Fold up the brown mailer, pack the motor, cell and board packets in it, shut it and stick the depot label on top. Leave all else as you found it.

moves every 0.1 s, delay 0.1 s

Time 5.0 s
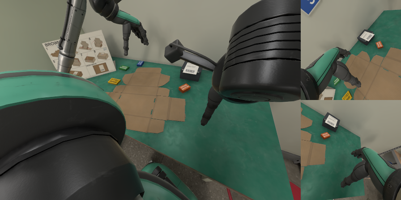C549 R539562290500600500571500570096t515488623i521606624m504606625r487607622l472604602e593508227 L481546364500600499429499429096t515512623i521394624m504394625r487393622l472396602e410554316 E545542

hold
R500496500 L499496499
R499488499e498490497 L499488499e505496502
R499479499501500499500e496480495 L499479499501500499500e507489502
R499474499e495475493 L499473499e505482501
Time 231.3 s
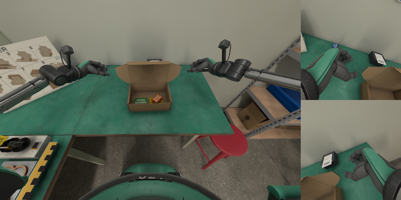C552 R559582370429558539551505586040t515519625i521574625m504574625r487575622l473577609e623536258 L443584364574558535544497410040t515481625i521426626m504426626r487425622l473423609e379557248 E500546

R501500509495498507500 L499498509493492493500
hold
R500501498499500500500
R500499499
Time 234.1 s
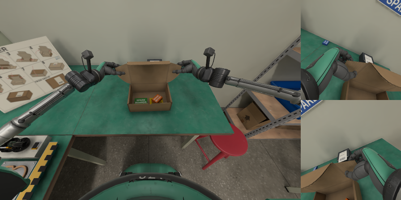C552 R538582367420547537542499591034t515523625i521571625m504572625r488572622l473575609e619544264 L463583363578547541546501411034t515478625i521429626m504429626r488428622l473425609e388571252 E500546

R499499499500501500500t500506500i500495500m500495500r500495500l500496500 Lt500495500i500506500m500506500r500506500l500505500
Rt500505500i500495500m500495500r500495500l500496500 L500500499500499500500t500496500i500506500m500506500r500506500
R499499499500501500500t500505500i500495500m500495500r500495500l500496500 L500500499500499500500t500495500i500506500m500506500r500506500l500505500
Rt500505500i500495500m500495500r500495500l500495500 L500500500500499500500t500495500i500506500m500506500r500506500l500505500
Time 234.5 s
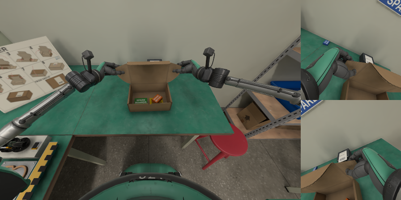C552 R537582367420547538543499590020t515530625i521565626m504565625r488566622l473570609e619544264 L463583363578546542548501412020t515472625i521437626m504436626r488436622l473431609e388572252 E500546

Rt500505500i500495500m500495500r500495500l500495500 L500499500500499500500t500495500i500506500m500506500r500506500l500505500
R500500500500501500500t500506500i500494500m500495500r500495500l500495500 L500499500500499500500t500495500i500506500m500506500r500506500l500506500
Rt500506500i500494500m500495500r500494500l500494500 L501500499500499500500t500495500i500506500m500506500r500506499l500506500
R499499497500505500500t500501499i500494500m500495500r500499500l500494500 L502500497500495500500t500497500i500507500m500506500r500500499l500506500
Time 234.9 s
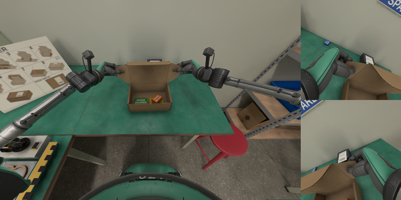C552 R537582367421547539544499590009t515535625i521558626m504559625r487561622l472564609e619544263 L463583363577547543549501413008t515467625i521444626m504444626r488442622l473437609e389573252 E500546

R498500494500512500500i500494500m500495500l500494500 L503500494500488500500t500495499i500503499m500501499r500502499l500508500
R497500492500517500500i500495500m500495500l500494500 L504501492500483500500t501490496i500504497m500501498l500505500
R496500491500518500500t500502499i500498499m500499499r500499499l501492499 L505501491500482500500t501483493i500506496m500503497r500503499l501502499
R495500490500518501500t501509498i499496498m500499499r500498499l501492499 L506501491500482499500r500503499l502503499
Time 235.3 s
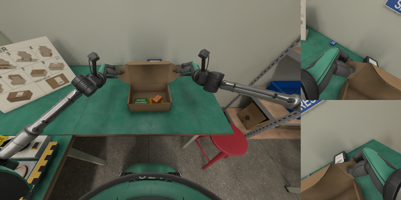C552 R537582365430547553560499580004t515534624i521553626m504554626r487560622l471558610e618547264 L464583361568547557564501423001t516464624i521449624m504446625r488442622l472443610e394580250 E500546

R493500490500518501500t502517495i499494497m500499499l502494499e489509513 L506500491500482499500i499506498m501505498r500504499
R491500489500518501500t502519494i499493497m500497498l502496499e485510517 L508501490500481499500t501485495l502502499
R489500489500518501500m501496498r500499500l503496499e482515518 L510501489501481499500l502502499
R487500488500518501500i499492497m501495498e477522519 L513501488501482499500r501504498
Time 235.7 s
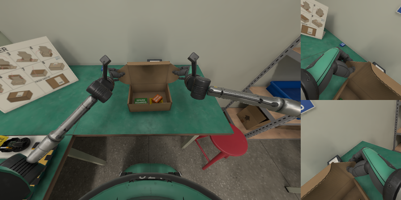C552 R536582361446547570579499562000t515538624i521551625m504554625r487559621l470556610e614551268 L465583358550547573582501443000t516463624i520449624m505447625r487443622l472443609e405590250 E500546

R485499487500518501500i500491496e472527519 L516501488500482498500i500507497m500505498l502501500
R480500488500518501500i500490496r500499500e464531520 L521501490500482498500
R474500490501518501500t501514494i499489495r500499500e455533521 L526500492500482499500i500509496r500501500
R478503489504514501500e462531511 L523503491504487500500l499500500
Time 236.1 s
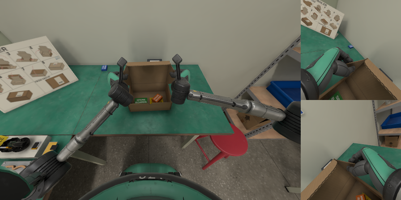C552 R530582356466547582592499539000t516539624i522552625m505553625r487558621l472552609e603561276 L471583353529546584594500467000t516461623i521448625m504448625r488446620l473444609e420597253 E500546

R488508487508506501500t500514495i499490496m500497499r500499500e481526496 L513507488509494500500
R495510485511501501500e496523486 L506511485511499500500t498487495i499509496m500501499l499500500
R497512484512499501500e500522482 L504513485511501500500
R497513486511499501500e500520481 L504514486510502500500
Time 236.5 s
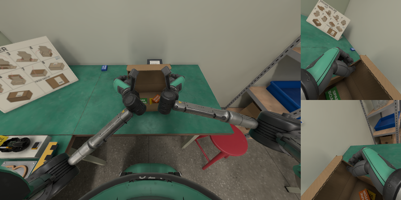C552 R527584351474535590596496529000t517539624i521554626m505552624r487557621l473552609e593573276 L474585349521535591597504477000t518461624i522447625m504448624r488446621l472444609e427600252 E500546

R497514487509499501500t498514495m500498499r500499500l499500500e499519481 L504515487509502501500
R497515488507499500500e499518481 L503516488507501501500
R497515489505498500500e498517482 L503516488504501500500
R497516490504498500500e498516482 L503517490503501500500
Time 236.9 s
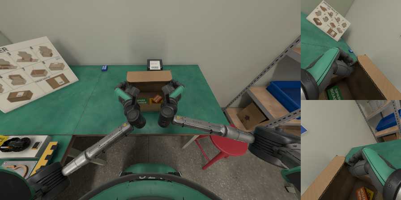C552 R527589346474523594596493528000t516539624i521554626m504552625r487556621l472552609e593581269 L475590343521523595597507477000t518461624i522446625m504448624r488446621l472444609e423600246 E500546

R497517491503499500500e496516482 L503518491504502501500
R497514494502499500500r500499500l500499500e496512486 L503515493
L502509498500501500500
hold
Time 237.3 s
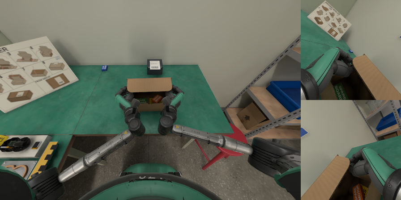C552 R527594342474517595596492528000t516539624i521554626m504552625r487555621l472551609e592587261 L475594340521518596597509477000t517461624i522446625m504448624r488446621l472444609e420600242 E500546

Lt497488496i498511497m500502500r500501500l500501500
Rt499513495r500499500l501499500
Rt499506498i499495499m500499500 Lt497490496
Rt500499500i500501500m500501500r500501500l500501500 Lt498491496i499510496
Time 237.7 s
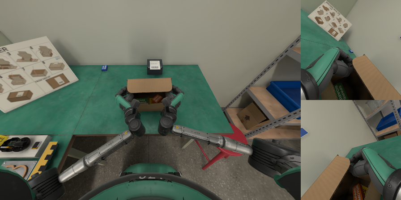C552 R527594342474517595596492528000t516539624i521554626m504552625r487554621l473551609e592587261 L475594339521517596597508477000t516461624i521446626m504448625r488446621l472445609e420600242 E500546

Rr500502500 Lm500501499
Rt500498500i500501499m500502499r500503500l499503500 Lt498491497
Rt500498500i500501500m500502500r500503500l500503500 Lt498491497i499508497
Rt500497500i500502500m500503500r500504500l500504500 Lt498492497
